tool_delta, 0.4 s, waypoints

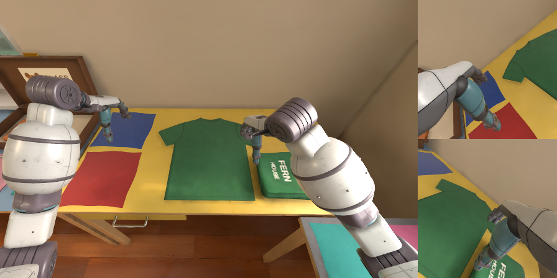R 153 496 417, 0 100 0, -16 0 99, 114, tips 21 -9 153, 30 125 155, 6 125 154. L -359 477 502, 0 100 0, -16 -1 -99, 114, tips 22 9 153, 30 -125 155, 6 -125 154. Base. Head 0 48. Camera 1423, 0 74 67, 100 0 0

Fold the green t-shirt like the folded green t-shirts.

R590486509500500464467t500518500i500483500m500482500 L526446512501501536468t500483500i500517500m500518500 B500500500 E501500
